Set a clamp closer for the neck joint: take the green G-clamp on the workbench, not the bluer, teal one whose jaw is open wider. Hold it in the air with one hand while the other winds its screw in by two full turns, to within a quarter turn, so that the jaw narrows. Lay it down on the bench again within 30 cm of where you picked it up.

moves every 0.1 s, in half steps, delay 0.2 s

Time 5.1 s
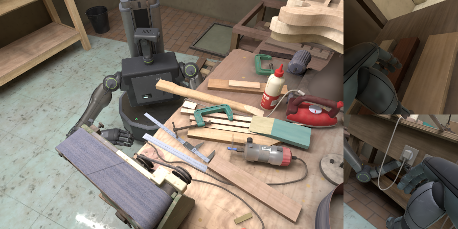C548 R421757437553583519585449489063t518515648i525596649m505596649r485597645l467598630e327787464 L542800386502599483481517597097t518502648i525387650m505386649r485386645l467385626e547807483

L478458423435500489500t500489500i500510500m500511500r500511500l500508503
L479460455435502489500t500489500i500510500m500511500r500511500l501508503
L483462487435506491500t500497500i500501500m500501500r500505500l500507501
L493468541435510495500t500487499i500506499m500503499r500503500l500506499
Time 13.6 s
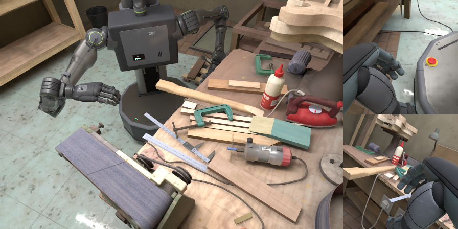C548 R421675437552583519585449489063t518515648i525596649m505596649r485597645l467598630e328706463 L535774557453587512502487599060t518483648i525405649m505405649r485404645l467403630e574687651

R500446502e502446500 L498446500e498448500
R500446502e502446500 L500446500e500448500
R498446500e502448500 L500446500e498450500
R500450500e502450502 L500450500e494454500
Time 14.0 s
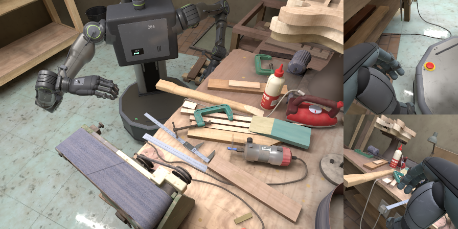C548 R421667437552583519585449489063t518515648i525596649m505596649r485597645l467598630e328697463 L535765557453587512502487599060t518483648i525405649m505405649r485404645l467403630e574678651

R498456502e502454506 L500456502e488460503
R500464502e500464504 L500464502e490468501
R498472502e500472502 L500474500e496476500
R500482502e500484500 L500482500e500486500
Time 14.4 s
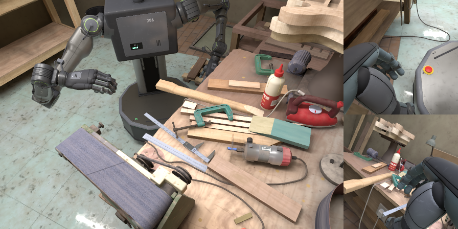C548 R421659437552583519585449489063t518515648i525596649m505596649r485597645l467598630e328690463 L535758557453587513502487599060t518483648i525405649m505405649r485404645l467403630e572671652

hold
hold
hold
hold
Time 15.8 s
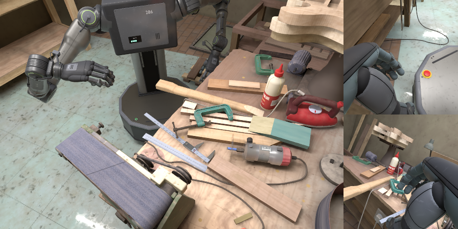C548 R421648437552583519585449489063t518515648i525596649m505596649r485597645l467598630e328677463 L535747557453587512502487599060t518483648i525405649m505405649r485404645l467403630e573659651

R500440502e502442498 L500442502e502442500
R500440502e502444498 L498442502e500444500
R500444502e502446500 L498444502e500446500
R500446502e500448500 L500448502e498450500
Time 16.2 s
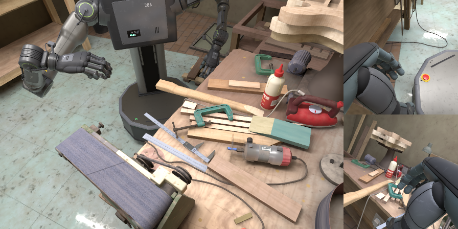C548 R421638437552583519585449489063t518515648i525596649m505596649r485597645l467598630e328668463 L535736557453587512502487599060t518483648i525405649m505405649r485404645l467403630e574649651

R498446502e500446500 L500446502e500448500
R498446502e500446500 L500446502e500448500
R498446502e500446500 L500446500e500448500
R500444502e502446498 L500444500e502446500
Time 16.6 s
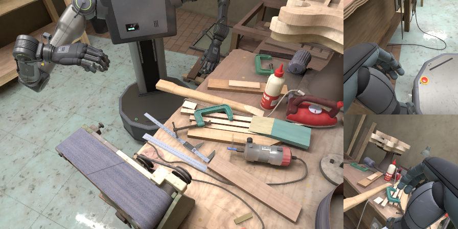C548 R421629437552583519585449489063t518515648i525596649m505596649r485597645l467598630e328659463 L535728557453587513502487599060t518483648i525405649m505405649r485404645l467403630e574640651

R500444502e502446498 L500444500e500448500
R500444502e502446500 L500446502e498448500
R498442502e500444500 L498444502e500446500
R498444502e500446498 L498444502e502446500
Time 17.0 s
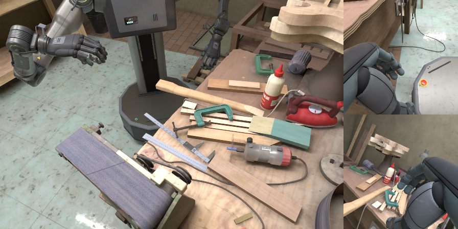C548 R421620437552583519585449489063t518515648i525596649m505596649r485597645l467598630e328650463 L535719557453587512502487599060t518483648i525405649m505405649r485404645l467403630e574631651

R498448502e500450500 L498448502e500450500
R500450502e502452500 L500450502e498452500
R500448502e502448500 L500448502e498450500
R500444502e502446500 L500444500e500448498
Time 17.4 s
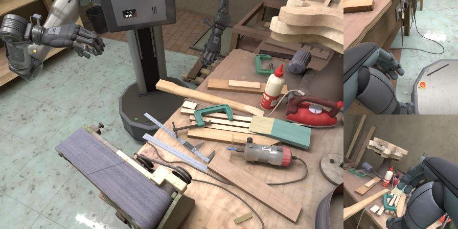C548 R421612437552583519585449489063t518515648i525596649m505596649r485597645l467598630e328642463 L535710557453587513502487599060t518483648i525405649m505405649r485404645l467403630e574623651

R498442502e502444500 L500444500e500446498
R498442502e500444500 L500444500e500446500
R498442502e500444498 L500444502e502444500
R500444502e502446498 L500444502e502446500
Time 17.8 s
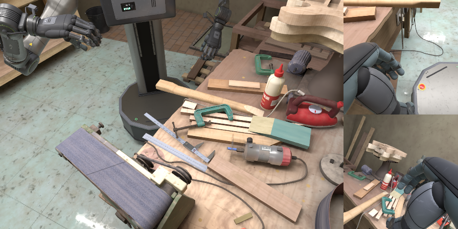C548 R421603437552583519585449489063t518515648i525596649m505596649r485597645l467598630e328633463 L535702557453587513502487599060t518483648i525405649m505405649r485404645l467403630e574614651

R500446502e502448500 L498446502e500448500
R500448502e502448500 L498448502e498450500
R498448502e502450500 L498448502e498452500
R498448502e500450500 L500448502e500450500
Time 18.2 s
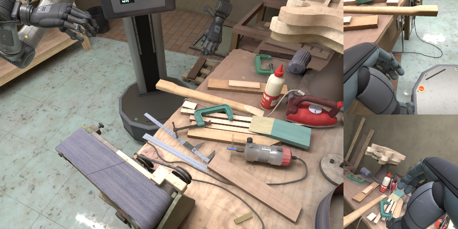C548 R421594437552583519585449489063t518515648i525596649m505596649r485597645l467598630e328624463 L535693557453587513502487599060t518483648i525405649m505405649r485404645l467403630e574605651

R498450502e500450502 L500450502e498452500
R500454502e502454504 L500456502e492458501
R500462502e502462506 L500464500e488468501
R500472502e502472504 L500474500e490478501
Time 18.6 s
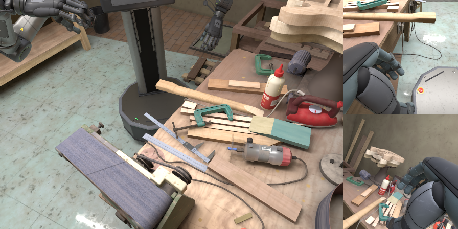C548 R421586437552583519585449489063t518515648i525596649m505596649r485597645l467598630e328616463 L535685557453587513502487599060t518483648i525405649m505405649r485404645l467403630e573597651

L500484500
hold
R498496502
hold
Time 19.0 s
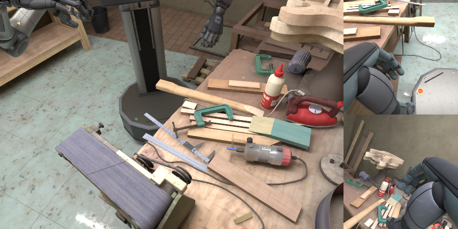C548 R421582437552583519585449489063t518515648i525596649m505596649r485597645l467598630e328613464 L535681557453587513502487599060t518483648i525405649m505405649r485404645l467403630e572595652

hold
R506500500498498500500 L517504485508496495500
R512506495494498498500 L537512463516490493500
R521512488492496499500 L563518435523480486500
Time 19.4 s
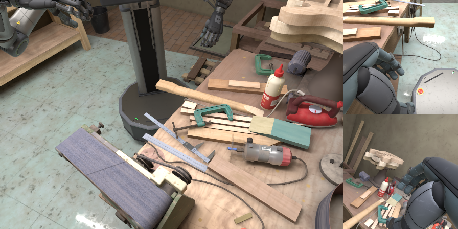C548 R421582437552583519585449489063t518515648i525596649m505596649r485597645l467598630e328613463 L535681557453587513502487599060t518483648i525405649m505405649r485404645l467403630e572595651

R529518484490496499500 L586520417527470480500
R533518484488494499500 L600516410524462474500
R533520484488494497500 L606510410520456470500
R533520484486494497500 L604502414516452469500
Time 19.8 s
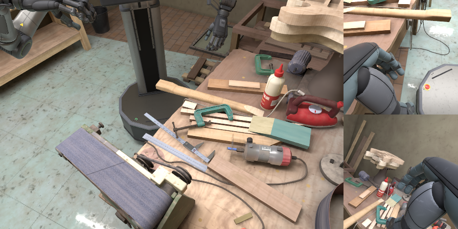C548 R425585435553583517585448493063t518515648i525596649m505596649r485597645l467598630e334617461 L546684547457589519489474596060t518483648i525405649m505405649r485404645l467403630e583602640

R533520484486494497500 L602496420512450467500
R533520484486494497500 L599490427508450467500
R533520482488494497500 L597488433504450470500
R533520482488494497500 L594486439502450472500
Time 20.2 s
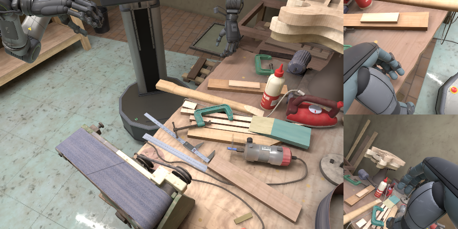C548 R430588431553584512584446500063t518515648i525596649m505596649r485597645l467598630e343621460 L563685533467593518461470587060t518483648i525405649m505405649r485404645l467403630e590609627

R533520482488494497500 L592486445500448472500
R533522484486494497500 L591486451500448472500
R531522482486494499500 L589486457498448474500
R531522484486494499500 L586488464498448476500
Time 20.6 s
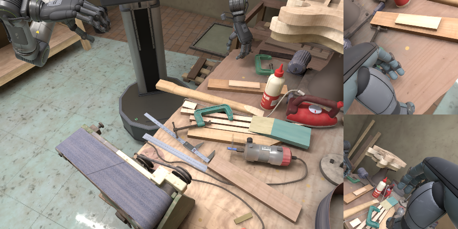C548 R436592428554584509583445507063t518515648i525596649m505596649r485597645l467598630e351625458 L579683523478597511434477571060t518483648i525405649m505405649r485404645l467403630e594614618

R531520482488494497500 L584490468496448476500
R533520482488494497500 L582496472496446476500
R531520484488494497500 L576502474494446478500
R529518484488494497500 L569514481497450480500
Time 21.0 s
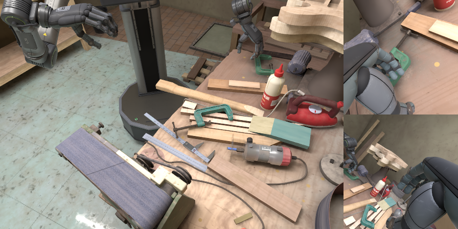C548 R442596424555583505582445514063t518515648i525596649m505596649r485597645l467598630e359628458 L594682516488599505413487548060t518483648i525405649m505405649r485404645l467403630e595620610

R525516486488496499500 L557526486497458484500
R519512491490496499500 L538540493499470488500
R514510493 L522548498499480492500
L508538501
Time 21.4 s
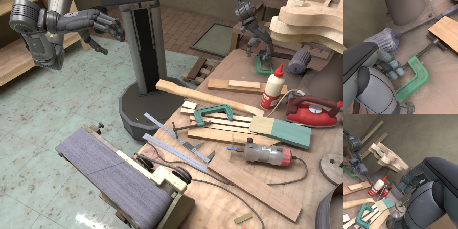C548 R447599421556583501581445520063t518515648i525596649m505596649r485597645l467598630e365630457 L606684512497600500403497524060t518483648i525405649m505405649r485404645l467403630e591630604

hold
L498506502500498498500
hold
hold
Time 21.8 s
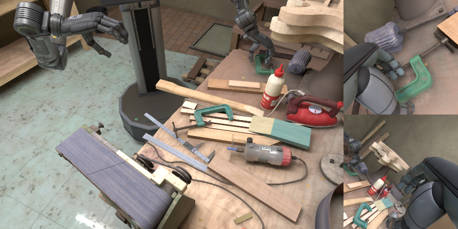C548 R448600420556583500581445522063t518515648i525596649m505596649r485597645l467598630e367631457 L608690511500600500402500518060t518483648i525405649m505405649r485404645l467403630e586635603

hold
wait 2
R494498502 L498496502
hold
hold
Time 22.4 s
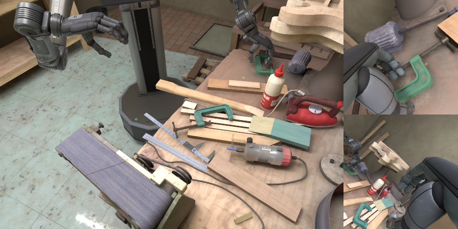C548 R448600420556583500581445522063t518515648i525596649m505596649r485597645l467598630e367631457 L608690512500600500401500517060t518483648i525405649m505405649r485404645l467403630e586635603

L498496502
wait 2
R502502500498498498500 L498516498t500497500i500504500m500503500r500503500l500504500
R508506495496498498500 L498536496t500495500i500505500m500505500r500505500l500506500
R517510491492496499500 L500546496i500505500r500505500l500506500
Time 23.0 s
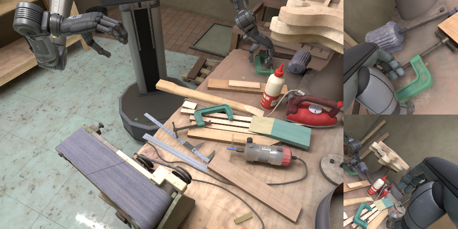C548 R448600420556583500581445522063t518515648i525596649m505596649r485597645l467598630e367631458 L608690512500600500401500517060t518483648i525406649m505405649r485404645l467403630e586635603

R523514486490496499500 L500542498t500496500i500505500m500505500r500505500l500506500
R525516486490496499500 L500530500t500497500i500506500m500505500r500505500l500506500
R527518486490494497500 L498518502498498498500t500497500i500506500r500505500l500506500
R525518486490494497500 Lt500496500i500506500m500504500r500505500l500505500
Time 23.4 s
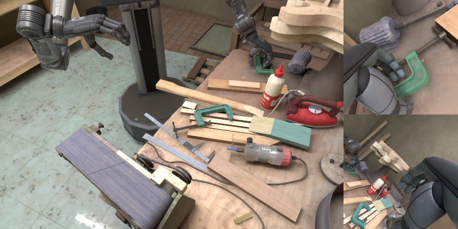C548 R451602418557582497580446526063t518515648i525596649m505596649r485597645l467598630e371632457 L608697511500600500401500517048t518478648i525412649m505412649r485411645l467411630e581640602

R527518484488494497500 Lt500496500i500506500m500504500r500505500l500505500
R527518484488496497500 L498498502500500500500t500496500i500506500m500504500r500505500l500505500
R527518484488496499500 Lt500496500i500506500m500504500r500505500l500505500
R527518484490496499500 Lt500495500i500506500m500504500r500505500l500505500
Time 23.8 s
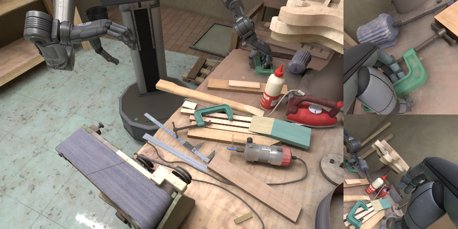C548 R456605415558581495578446531063t518515648i525596649m505596649r485597645l467598630e377633458 L608699511500600499401501516037t518474648i525420649m505417649r485417645l467418630e579641603

R525518484490494499500 Lt500496500i500501499m500504500r500505500l500505500
R525518484490494497500 Lt500495500m500504500r500505500l500505500
R525518486488494497500 Lt500495500m500504500r500501500l500505500
R523516486490496497500 Lt500495500m500499500l500505500
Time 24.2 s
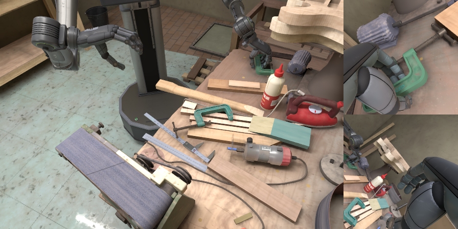C548 R461609412559580492577448537063t518515648i525596649m505596649r485597645l467598630e382633458 L608699511500600500401500516029t518469648i525423649m505422649r485423645l467424630e580641603

R521514488490496499500 Lt500495500i500499500m500499500r500499500l500505500
R517510491492498499500 Lt499495500l500505500
R512508493 Lt499495500l500501500
Lt500493498i500502500m500502500r500502499l500495500
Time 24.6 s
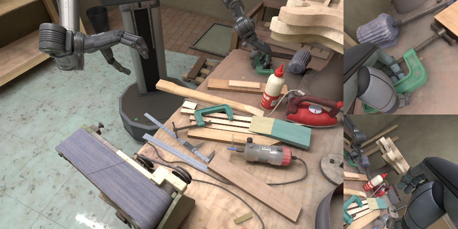C548 R465612410560579489575449542063t518515648i525596649m505596649r485597645l467598630e386634458 L608699511500600500401500517024t518464648i525422649m505422649r485423645l467430630e580641603

R502500500 Lt502482494i499509498m500505498r500503499
Lt503471489i499514496m500508497r500504499
Lt503470488i499515496m500508497r500504499
Lt503469488i500515495m500509497r501505499l500502499
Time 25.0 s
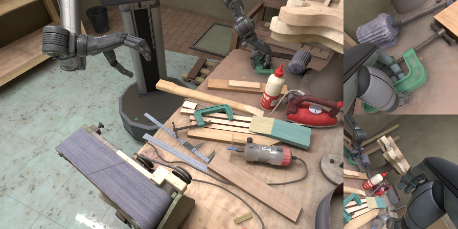C548 R466612409561579488575449543063t518515648i525596649m505596649r485597645l467598630e387634458 L608699511500600500401500517020t518461648i525423649m505423649r485423645l467425630e579641603

Lt503470488
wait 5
R500502500498498500500 L498488502
R506504498496498498500 L498476504498502498500
R512506495494498498500 L497456508494506496500
R514508493494498498500 L495438514488512495500
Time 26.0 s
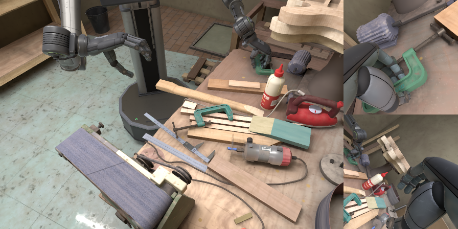C548 R467613409561578487574450544063t518515648i525596649m505596649r485597645l467598630e387634458 L608698511500600500401500517019t519460648i525423649m505423649r486424645l467427629e580640603

R513510491494496498500 L487426517481520491500t501472489i499517494m501510496r500506498
R515512491494496498500 L479420516475528488500
R515512491492496499500 L462416507469536484500i499519494
R517512491492496499500 L450418496463544483500
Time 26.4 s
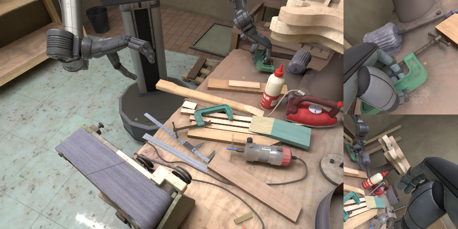C548 R470615407562578486573450547063t518515648i525596649m505596649r485597645l467598630e390634458 L607688513503600491404506526019t520459647i525421649m505423649r485424645l467427629e585631612

R517512491492496499500 L434426481461548483500
R517512491492496499500 L423434464459548483500
R517512489492498499500 L410444442459548483500
R517512489492498499500 L400450425459548483500t499473490
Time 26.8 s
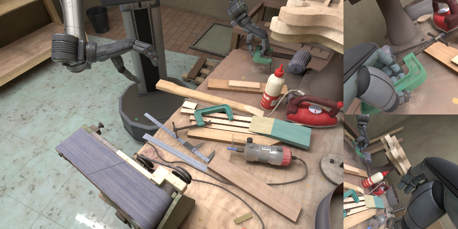C548 R473617405562576484572452551063t518515648i525596649m505596649r485597645l467598630e393634458 L598677510507595470414521546019t520459647i525421649m505423649r485425645l467427629e583622624

R517512489492496499500 L393456410461548485500
R517512491492496499500 L388460396461546487500
R515512491492496499500 L388464388463544489500
R515512491492498499500 L389470382465540491500
